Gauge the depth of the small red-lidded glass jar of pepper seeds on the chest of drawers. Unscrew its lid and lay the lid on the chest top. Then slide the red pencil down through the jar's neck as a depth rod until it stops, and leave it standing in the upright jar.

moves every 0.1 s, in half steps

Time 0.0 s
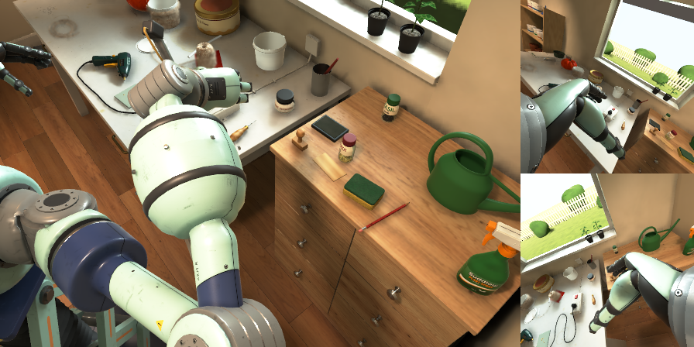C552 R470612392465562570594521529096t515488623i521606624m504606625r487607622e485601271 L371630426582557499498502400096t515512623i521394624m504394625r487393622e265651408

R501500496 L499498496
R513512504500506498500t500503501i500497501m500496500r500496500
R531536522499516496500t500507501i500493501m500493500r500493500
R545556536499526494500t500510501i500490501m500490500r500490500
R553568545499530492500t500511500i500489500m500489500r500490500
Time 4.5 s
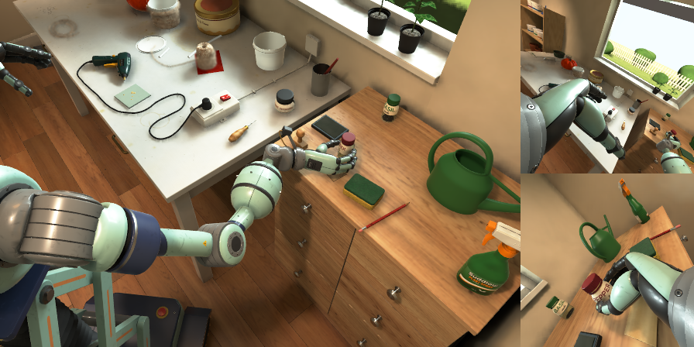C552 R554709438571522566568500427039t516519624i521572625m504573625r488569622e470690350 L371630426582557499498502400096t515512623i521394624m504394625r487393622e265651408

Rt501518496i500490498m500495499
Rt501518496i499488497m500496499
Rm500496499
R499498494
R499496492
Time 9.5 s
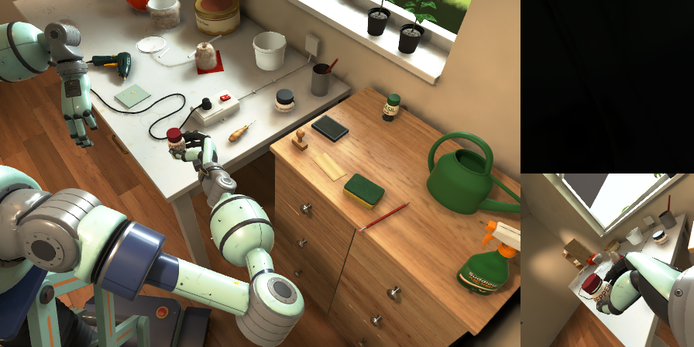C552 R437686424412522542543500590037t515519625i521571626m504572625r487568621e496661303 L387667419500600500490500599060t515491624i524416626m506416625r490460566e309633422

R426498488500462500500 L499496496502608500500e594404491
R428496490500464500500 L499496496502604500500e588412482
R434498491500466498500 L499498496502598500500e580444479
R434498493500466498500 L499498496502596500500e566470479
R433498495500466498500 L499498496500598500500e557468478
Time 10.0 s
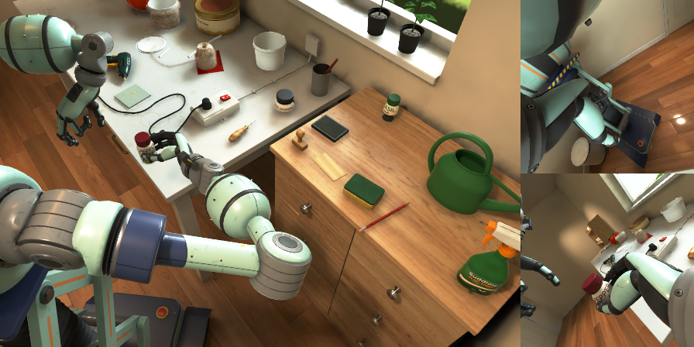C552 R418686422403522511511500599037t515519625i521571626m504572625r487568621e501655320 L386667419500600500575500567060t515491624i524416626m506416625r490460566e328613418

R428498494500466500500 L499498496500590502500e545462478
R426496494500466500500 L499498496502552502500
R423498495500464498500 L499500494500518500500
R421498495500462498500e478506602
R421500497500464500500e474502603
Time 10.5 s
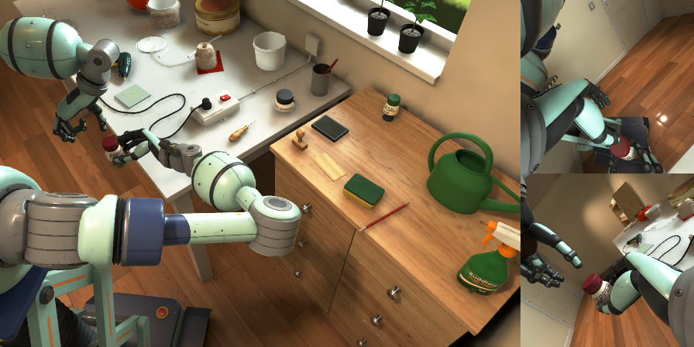C552 R398686420405522478478500597037t515519625i521571626m504572625r487568621e498656340 L386667419499600500592501538060t515491624i524416626m506416625r490460566e334607416

R425498496502466500500e470498601
R437496495502470498500e468496591
R465496495500482498500e476498560
Re486502530
R499498496
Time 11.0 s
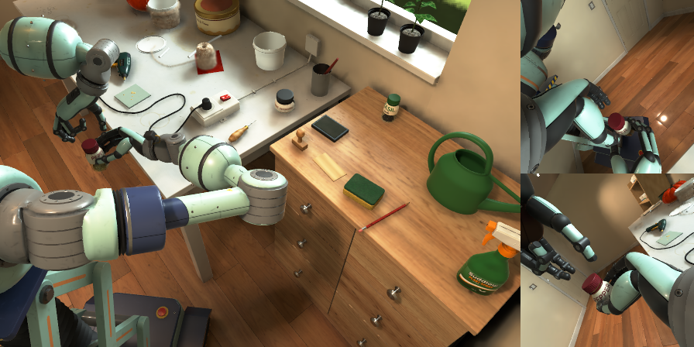C552 R387686418410523462461500592037t515519625i521571626m504572625r487568621e494654355 L386667419500600500592501539060t515491624i524416626m506416625r490460566e334607416

hold
hold
hold
R498498500 L499498494
hold
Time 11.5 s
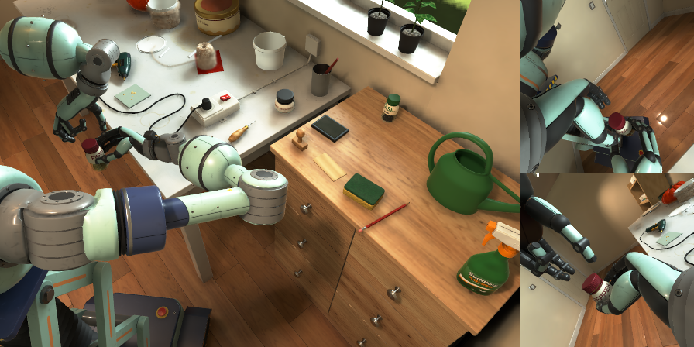C552 R387686419410523462461500592037t515519625i521571626m504572625r487568621e494654356 L386667419500600500592501539060t515491624i524416626m506416625r490460566e334607416

L499498494
hold
hold
R500498498502500498500 L495524497t500498500i500502500m500502500
R502498498501500496500e493492519 L494548497t500495500i500504500m500505500e497550508
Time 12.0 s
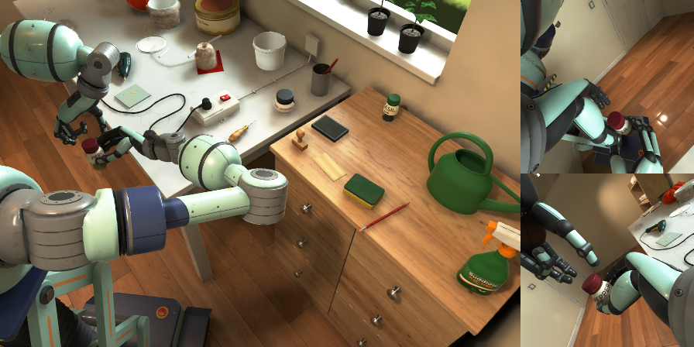C552 R387686419411524462461500592037t515519625i521571626m504572625r487568621e494654356 L386670418500600500592500539059t515490625i524417626m506416625r490460566e333608416

R502498498501500496500e495488521 L494550497502500500500i500504500
R502498498501500496500e495488521 L494536497t500495500i500505500m500505500e499542506
L495520497t500496500i500505500m500505500e499534504
Lt500496500i500505500m500505500e504520501
Lt500496500i500505500m500505500
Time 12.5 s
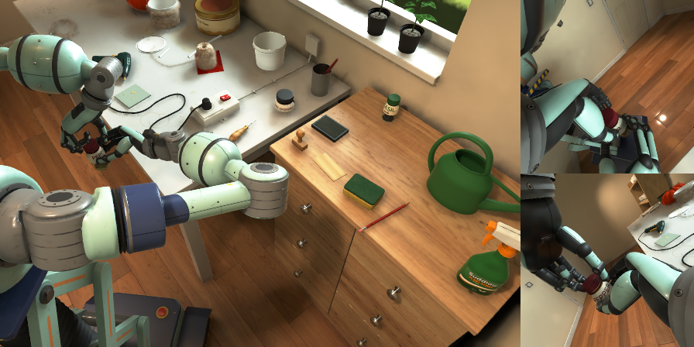C552 R388686419411526462461500592037t515519625i521571626m504572625r487568621e494650357 L385677419500600500592500539044t515483625i524424626m506425625r490460566e332616418

Lt500496500i500506500m500505500
Lt499496500i500506500m500505500
Lt499496500i500506500m500505500
Lt500496500i500506500m500499500
Lt500495500i500506500m500498500
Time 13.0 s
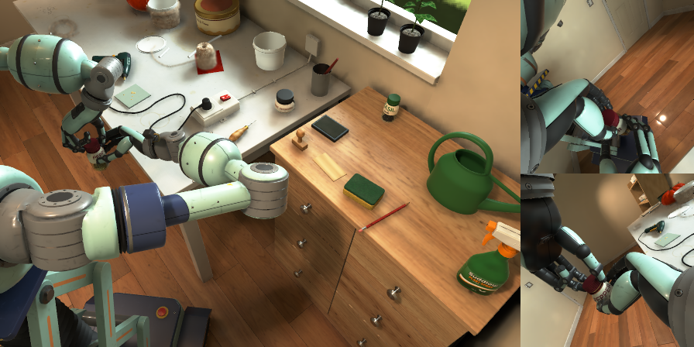C552 R388686419411526462461500592037t515520624i521572626m504572625r487568621e494650357 L385677419500600500592500539033t515478625i524431626m506429625r490460566e332616418

Lt500498500i500501500
Lt501484496i499509497m500510497r500500499
Lt503468489i498517494m499518494r500500497
Lt505458481i497525491m499522491
Lr500500497
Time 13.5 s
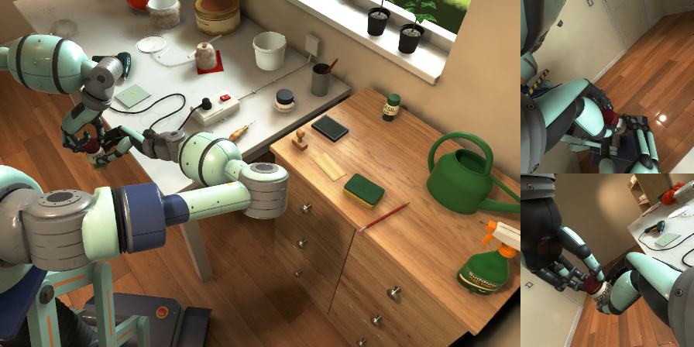C552 R388686419411526462461500592037t515519624i521571626m504572625r487568621e494650357 L385677419500600500592500539027t515474624i525434625m506430625r490460563e332616418

Lt505459481i496524491m499522491r500500497
hold
Lr500500497
Rt501509499i500494499m500498500r500499500
Rt501500500i500500501m500499500r500499500 Lr500499497
Rt500499500i500501500m500501500r500501500
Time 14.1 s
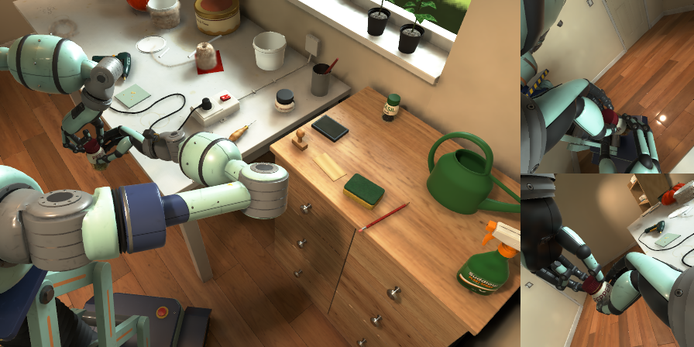C552 R388686419411526462461500592039t515518625i521572626m504572625r487568622e494650357 L385677419500600500592500539027t515474624i526434625m505430625r490459558e332616418

hold
Rt500500499i500501499m500502500r500502500 Lr500499498
Rt500499500i500501500m500502500r500502500
Rt500496500i500506500m500505500r500505500
Rt500494500i500508500m500507500r500511500
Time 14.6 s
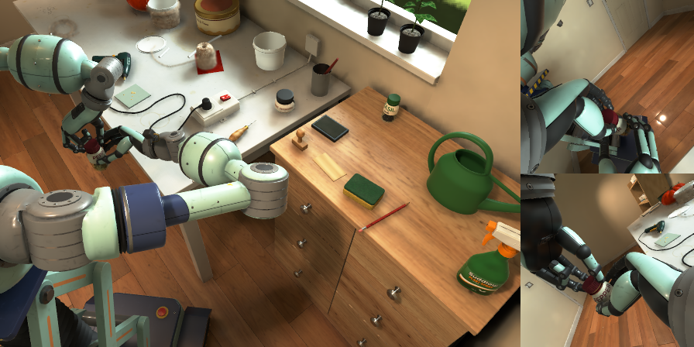C552 R388686419411526462461500592046t515515624i521576626m504576625r487572621e494650357 L385677419500600500592500539027t515474624i526434625m505431625r490458556e332616418

Rt500496500i500506499m500505500
Rt500499500
hold
hold
R489502493499500508500
R473506483499500520500
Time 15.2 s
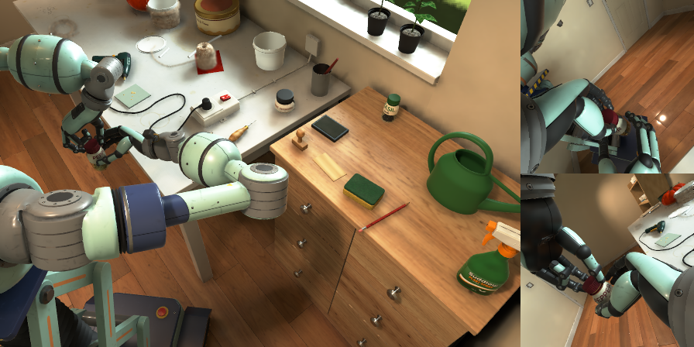C552 R387686419411524462461500592052t515513624i521581625m504580625r487581621e494652357 L385677418500600500592500539027t515474624i526434625m505431625r490458556e332616418

R462510475496500531500
R458510476495500537500
R459512478497500537500
R460510477496500533500
R471506482497500525500
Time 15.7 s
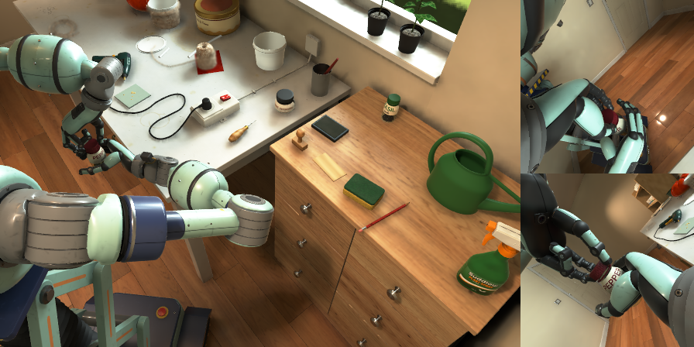C552 R376688413408494462462491592052t515513624i521581625m504580625r487581621e485672353 L385677419500600500592500539027t515474624i526434625m505431625r490458556e332616418

R486502490
hold
R500498498
hold
Rt502516500i500490501m500489501r500488500 Li494524491r500499500
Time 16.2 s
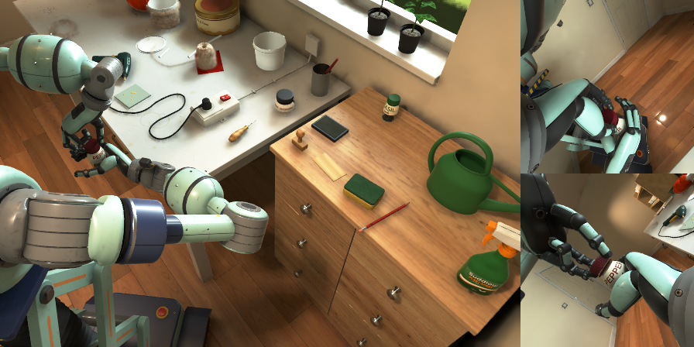C552 R375688412408489462463490592052t515513624i521580625m504580625r487580621e483676352 L385677419500600500592500539027t515474624i526434625m505431625r490458556e332616418

Rt503526499i502489501m500487499r499485499
Rt505536492i502482497m500483495r499483496
Rt507540481i501482495m501483493r500483494
Rt507537476i499483494m501484492r502484493
Rt507532471i498484493m501485491r502485492 Lt502459481
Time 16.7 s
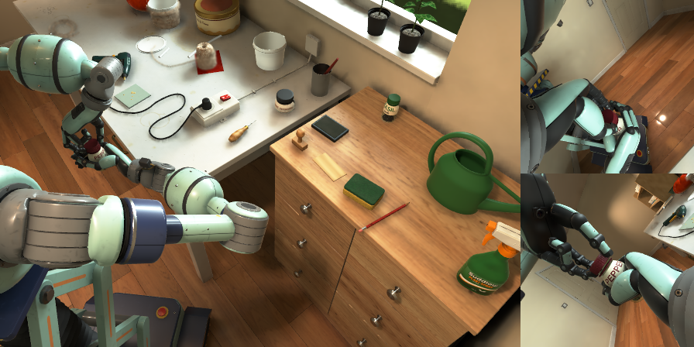C552 R375688412408489462463490592000t521556613i523563623m505554617r488554615e483676352 L385677419500600501592500539027t517474624i521433626m504432625r490457556e332616418

Rt506528468i498484493m500486490r502486491
Rt505526467m500487489r502487490
Rt505524468m500488489r502488489
Rt504522472m500489488r501489489 Lt499458481
Rm502490487r500490488
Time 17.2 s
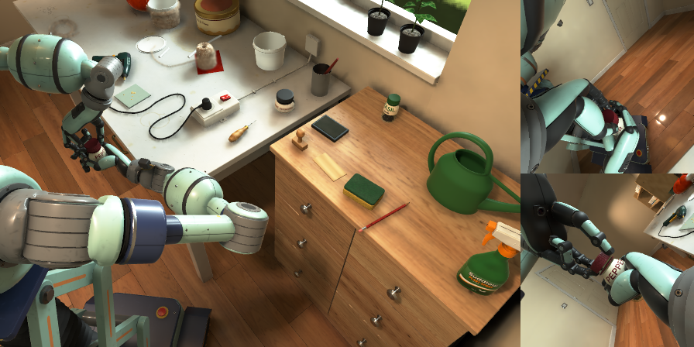C552 R374688412408490462463490592000t523563603i523562622m505535601r490536600e483676352 L385677419500600501592500539027t518475624i521433625m504433625r490457556e332616418

hold
Rm500492487r502492487 Lt498458481i500524491
Rm499493487r503493487
Rm498494488r504494487 Lt497458480
Rm499496492r505495487
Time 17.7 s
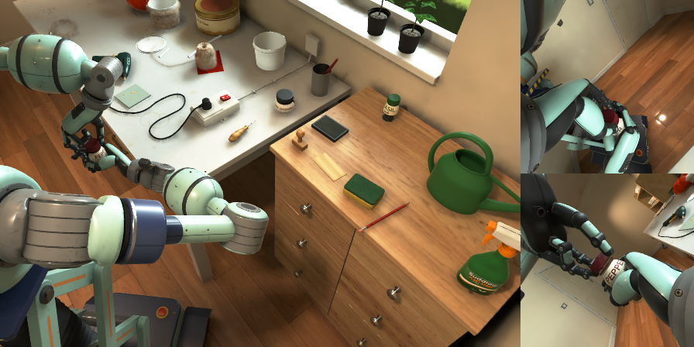C552 R375688412408490462463490592000t522563601i523560621m505530591r493529585e483676351 L385677419500600501592500539027t517475624i524434626m504432625r490457556e332616418

Rr503496487
Rm500497494r501496487 L499498494500492500500
L499498494498478500500t497459481
L499498494498468500500
L499498494500464500500
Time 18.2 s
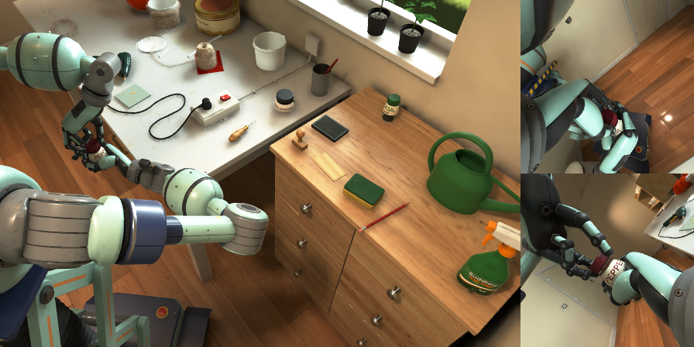C552 R375688412408489462463489592000t523562599i523560621m505530591r493529582e483676351 L385677419500600501584500555027t511474624i525435625m505430625r490457556e331617418

R500500500 L499498494500464500500e496512503
L501498494498462500500
L501498492498462498500t507460482m500523490
L503498492498464498500e492512503
L503498494500464498500t513460483e494506503
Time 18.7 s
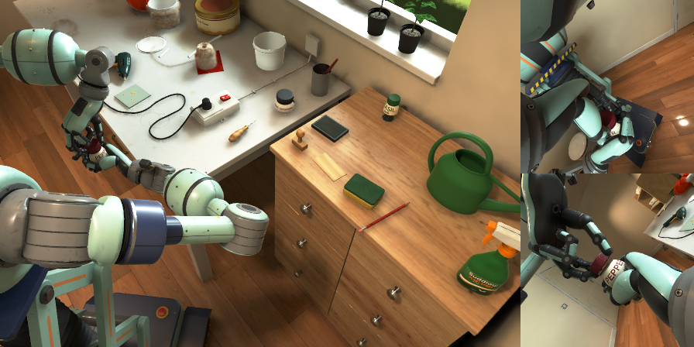C552 R375688412408489462463489592000t522562599i523559621m505530590r493529582e483676351 L385677419500600500560500580025t502473622i525438625m508429625r490457556e326618420

L503496494500462498500t516460483
L503496492500460498500
L503496494500460498500t520460483
L505496493500470498500t522460482m497524489
L505496493500484498500t525460482m497525489
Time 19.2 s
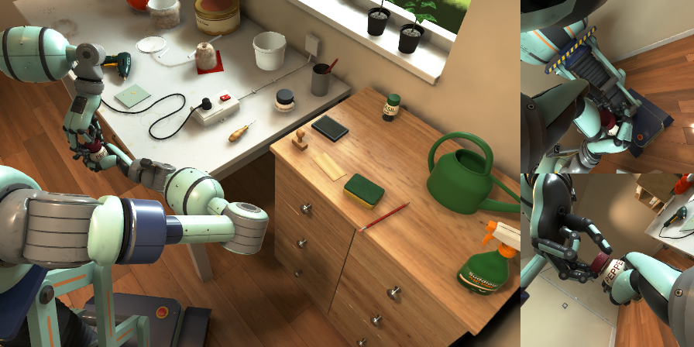C552 R375688412408489462463489592000t523562598i523559621m505530590r493528581e483676351 L384677419499600500535500594023t499472622i525440624m509429625r490457556e320619421

Lt527459482
hold
Lt529459480i495518491
L505496493500488498500
L505496493500472498500e492502501
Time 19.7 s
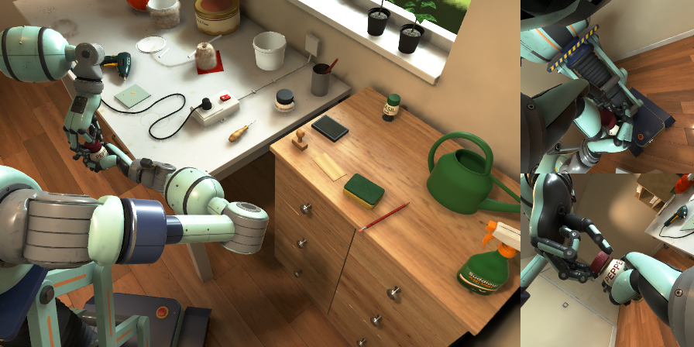C552 R375688412409489461462489592000t523563598i523559621m505530590r493528581e483676352 L385677419499600500530500595024t501473622i526439624m510429625r490457556e320619421

L503496495500470498500
L503496495
L505496493500492498500t528458480i494520491m495526488
hold
L503496495
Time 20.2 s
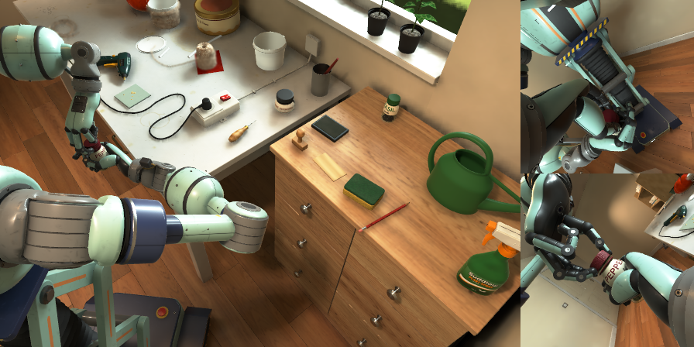C552 R375688412408489461462489592000t523563598i523560621m505530590r493528580e483676352 L385677418500600499521501598025t527475624i523434625m506436623r490457556e317619421

L498498498502488500500t507457479m499519492
L496498503502474500500t498459481m500514494
L496498503502472500500t494460481
Lt492460482
hold
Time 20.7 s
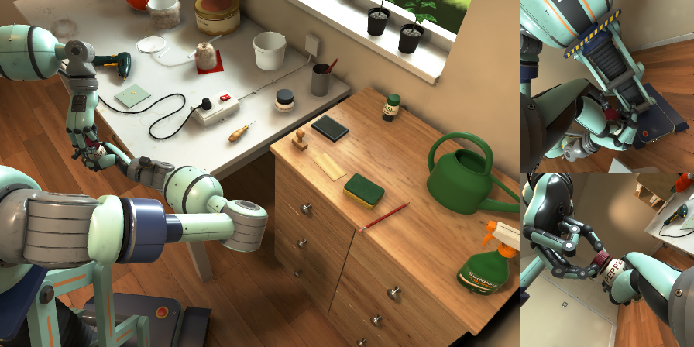C552 R374688413409490461462490592000t523563598i523560621m505530590r493528580e483675353 L385677418500600499506501600023t531474624i522434625m505437623r490457556e314619422

Lt491459481
hold
Lt496478493i499513496m500507497
Lt502500500i500501500m500501500
Lt502501500i499500500m500501500
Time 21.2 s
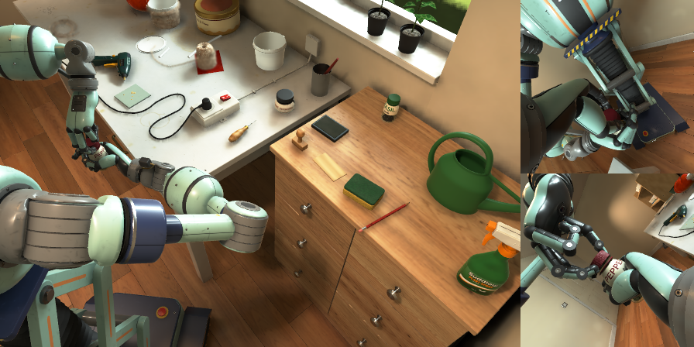C552 R375688412408490461462490592000t523563598i523560621m505530590r493528580e483676352 L385677418500600499506501600027t529476624i523432626m505435624r490457556e314619422

L498498500m500501500
Lt501500499i500500499m500500499
hold
Lt500504499i500496499m501496499
Lt493508501i500492500m501490501r500502505
Lt489507501i501490500m502487501r500501505
Lt488504501i501494500m502488501r500501505
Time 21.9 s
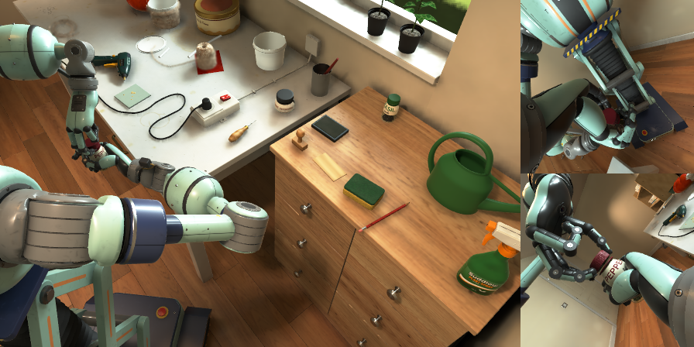C552 R375688412408489462462490592000t523563598i523560621m505530590r493528580e483676352 L385677419500600500506500600043t525482624i523424625m506426624r490459560e314619422

Lt491501500i501500500m501496501r500501505
Lt495500500m500502501r500501505
Lr500501504
Lt498500500
hold
hold
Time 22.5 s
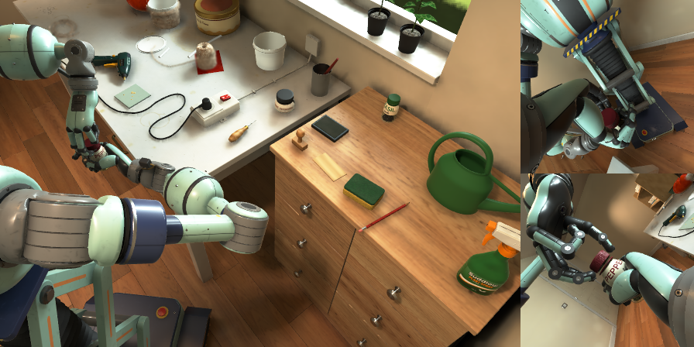C552 R375688412408489462463490592000t523563598i523560621m505530590r493528580e483676352 L385677419500600500506500600045t515483624i524424625m506424625r490460566e314619422

Lt500497500i500503500m500504500
Lt500495500i500504500m500505500
Li500504500m500505500
Lt500496500i500504500m500505500
Lt500496500i500504500m500505500
Lt500496500i500504500m500501500
Lt500501500i500504500
Lt500496499i500501500m500504499
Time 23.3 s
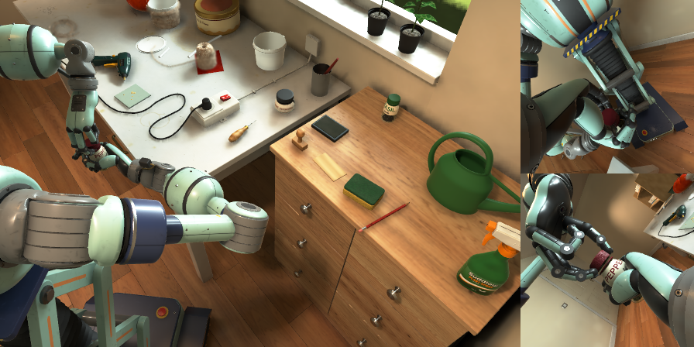C552 R375688412408489462463490592000t523563598i523560621m505530590r493528580e483676352 L385677419500600500506500600033t515478624i524430625m506429626r490460566e314619422

Lt501487497i499504499m500509497r500500497
Lt501483496i499506498m499510497
Lr500500497
Li499507498m500510497r500500497
Lr500500497
hold
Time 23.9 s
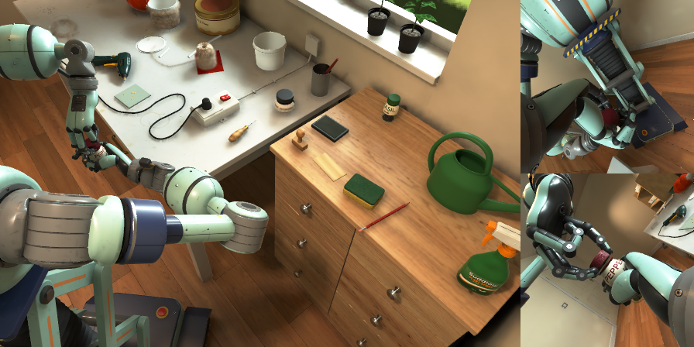C552 R375688412408489462463490592000t523563598i523560621m505530590r493528580e483676352 L385677419500600500506500600030t515476624i524431625m507431625r490460560e314619422

Lt501484496i499507499r500499497
Rt500508493i499493497m500498497r500499496
Rt500501500i500499500m500499500r500499500
Rt500500501i500501500m500501500r500501500 Li499508498r500499498
Rt499501500m500501500
Rt499501499i500501500m500501500r500501499
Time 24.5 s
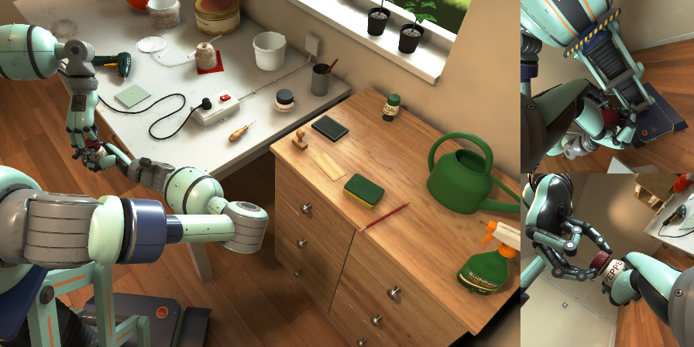C552 R375688412408489461462490592000t524560601i523562621m505531591r493529583e483676352 L385677419500600500506500600030t515475624i524431625m507430626r490458557e314619422

Rt499500501i500502501m500502503r499502502 Lr500499499
Rt496482515i500510503m500519519r496514521
Rt490460523i500518504m500544532r494542535
Rt487444520i498523503m499556529r495562532
Rt496458510i497524501m499531514r498546517
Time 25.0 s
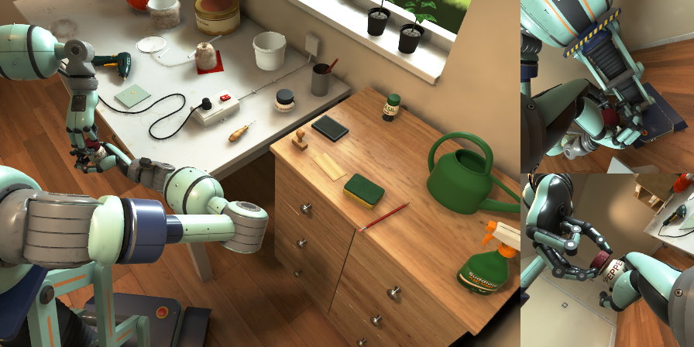C552 R375688412408489461462490592034t516525623i522579625m504569622r486565618e483676352 L385677419500600500506500600030t515476624i524431625m507431626r490457556e314619422

Rt500474502i498514500m500517504r501522504
Rt502487500i500508500m500511501r501510500
Rt500489500i501506500m500515501r500509500
Rt500489498i500508500m500515500r500510500
Rt500491498i500507500m500513500r500511500
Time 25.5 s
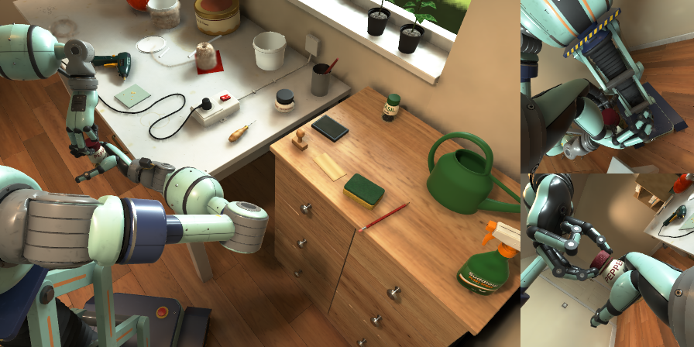C552 R375688412408489461462490592089t515493624i521599625m504596626r487596621e483676352 L385677419500600500506500600030t515476624i524431625m507431626r490457556e314619422

Ri500505500m500510500r500511500
Ri500504499
hold
hold
R517496504500500488500t500503501i500497501m500498500r500496500
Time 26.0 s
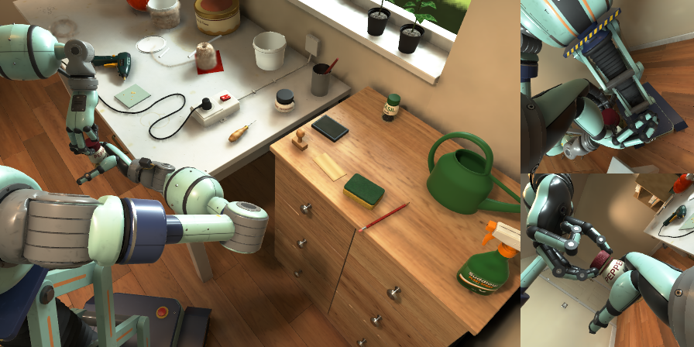C552 R375688412408489462462490592096t515487623i521605624m504606626r487607621e483676352 L385677419500600500506500600030t515476624i524431625m507431626r490457556e314619422

R534492511502500473500t500505502i500495501m500496500r500495500
R545490516504502467500r500495500
R545490516504502467500t500504501i500496500m500496500r500495500
R540490515504500469500t500505500i500496500m500496500r500495500
R532492512504500473500t500505500i500496500m500496500r500495500
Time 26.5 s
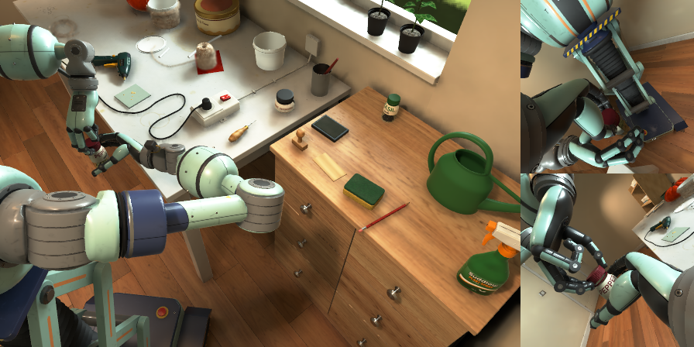C552 R385687417409516462461498592090t515494625i521598626m504600626r487599621e492658355 L385677419500600500506500600030t515476624i524431625m507431626r490457556e314619422

R519494507502500484500i500496500m500496500r500495500
Rt500504500i500496500m500496500r500495500
Rt500505500i500496500m500496500r500494500
Ri500496500m500495500r500495500
Rt500504500i500496500m500495500r500495500
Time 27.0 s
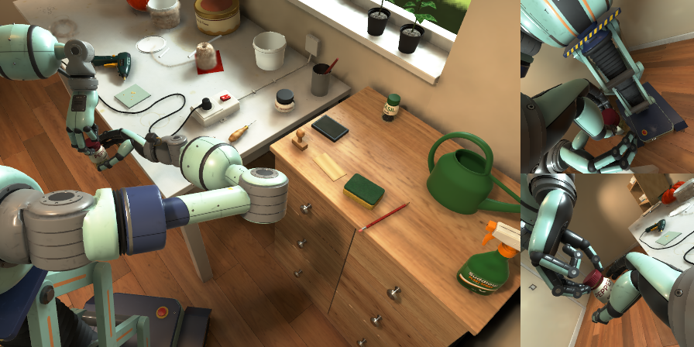C552 R388687418410522462461500592076t515501625i521591626m504594626r487591621e494653356 L385677419500600500506500600030t515476624i524431625m507431626r490457556e314619422

Rt500504500i500496500m500495500r500495500
Rt499504500i500496500m500495500r500495500
Rt500504500i500496500m500495500r500495500
Rt500504500i500496500m500495500r500495500
Rt500504500i500496500m500495500r500495500
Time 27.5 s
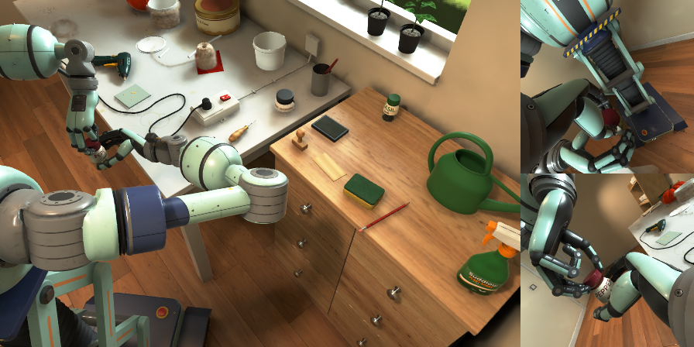C552 R388687418410522462461500592064t515507624i521585626m504586626r487583621e494653356 L385677419500600500506500600030t515476624i524431625m507431626r490457556e314619422

Rt500504500i500496500m500495500r500495500
Rt500504500i500496500m500495500r500495500
Rt500504500i500495500m500495500r500495500
Rt500504500i500495500m500495500r500495500
Rt500504500i500495500m500495500r500495500
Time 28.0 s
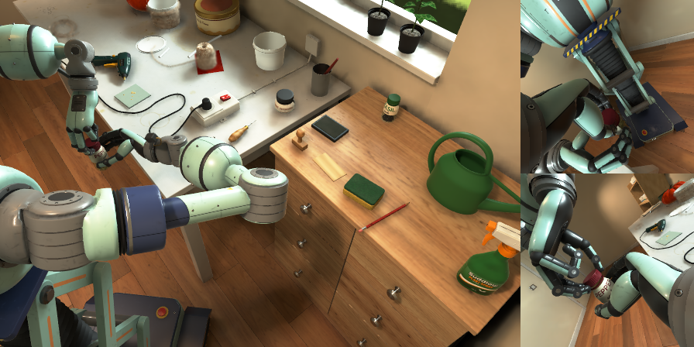C552 R388687418410522462461500592051t515513624i521579626m504579626r487576621e494653356 L385677419500600500506500600030t515476624i524431625m507431626r490457556e314619422

Rt500504500i500495500m500494500r500495500
Rt500504500i500494500m500494500r500495500
Rt500505500i501500500m500494500r500495500
Rt500505500m500500499r500498500
Rt500505500i500502500r500501500 Lt502482495i499509498m499511496
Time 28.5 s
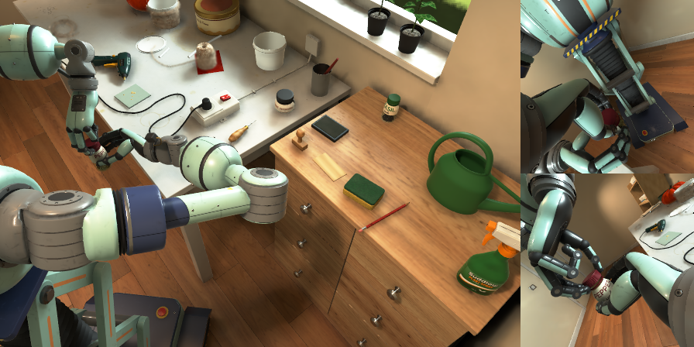C552 R388687418410522462461500592042t515518625i521576626m504573626r487570622e494653356 L385677419500600500506500600030t515476624i524431625m507431626r490457556e314619422

Rt500505499i500494499m500497499r500499500 Lt502480495m499512496
Rt501512498i499489499m500492499r500497499
Rt502518496i500486497m500490498r500496499
Rt501519496r500496499 Lt502480494i499510497
Rt501520495i500487497m500491497 Lt502479494
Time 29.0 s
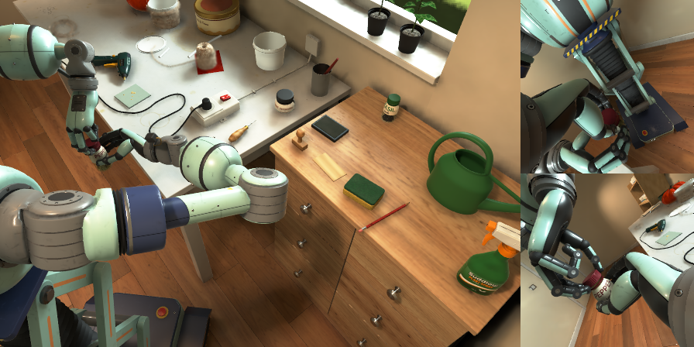C552 R388687418410522462461500592038t515519624i521573625m504572625r487570621e494653356 L385677419500600500506500600029t515475624i524431625m506431625r490457556e314619422

Rm500492498
Lm500512496
Li498510498
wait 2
Le510526501
Le506546501
Re492504513 Le508554501
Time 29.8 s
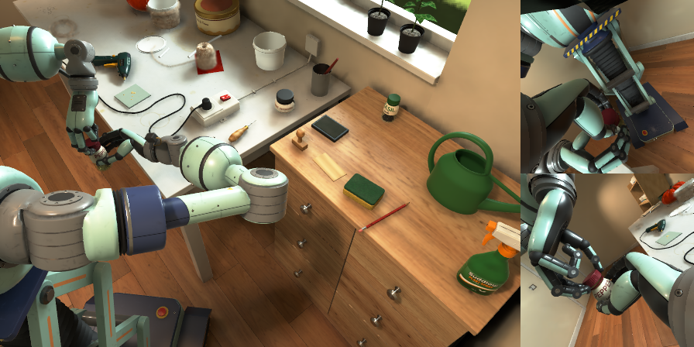C552 R388687418410522462461500592038t516520624i521573625m504572625r487570621e494653356 L385677419500600500506500600029t515475624i524431625m506431625r490457556e313623422

Le512552498
R499500496500502500500 L498500498500482500500e496546499
R501500494500506500500 L498498498502440500500
R501498494500508500500 L498498498502406500500
R499498494500510500500 L496496499502392500500
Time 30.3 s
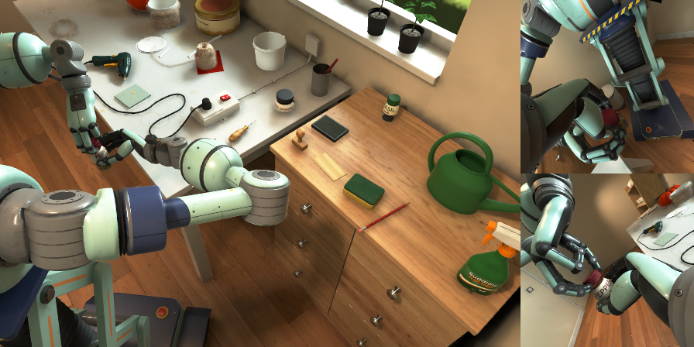C552 R388687418409523466465500594038t515520624i521573625m504572626r487570621e494653354 L386677419500600500468500595029t514475624i524431625m506431625r490457556e303632422

R497498492500510500500 L496496499500394500500
R501498494500510500500 L498498500500400498500
R503500495500510500500 L500498500502406498500
R503500494500508500500 L500498500502414500500
R501498494500508500500 L498496498502424500500t504479494i498511497
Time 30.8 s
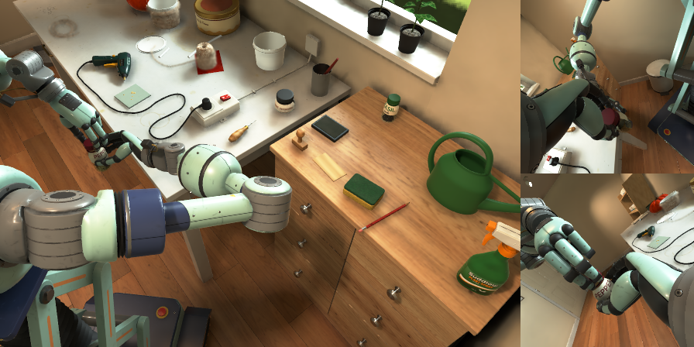C552 R388687418406523473473500596038t515520624i521573625m504572626r487570621e495654351 L385677418500600500406500534029t515475624i524431625m506430626r490457556e283630419

R501498496500508500500 L498496500502428500500e479468497
R501498496500508500500 L500498500502430500500e490458497
R501500496500506500500 L500498498500432500500
R501498494500506500500 L499496496500434500500
R501498494500508500500t499519496m501491498r501497499 L499498496502430500500t501482495i499509498m499510496r500500499
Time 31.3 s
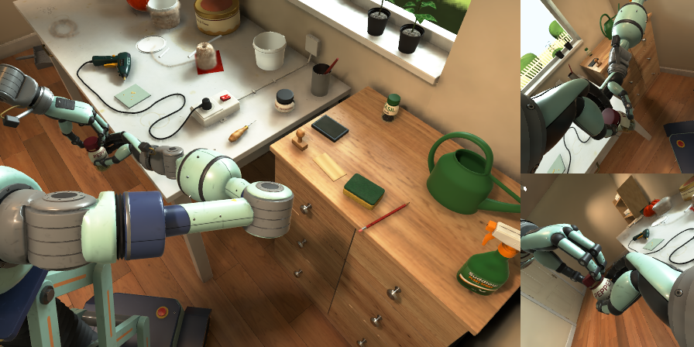C552 R388687418405523479479500598038t516520624i521573625m504572626r487569621e496655349 L385677419500600500404500471029t516475624i524431625m506431626r490457556e280621418

R501498496500508500500 L500498498502424500500t501486496i499507498m500508497
R501500496500508502500 L502498498500420498500
R499498494500508502500 L501498496500412498500m500508497
R499498494500510500500 L501498496500402500500t501484496i498508498e583502515
R499498494502510500500 L501496496500396500500t501481495i498509498m499510496
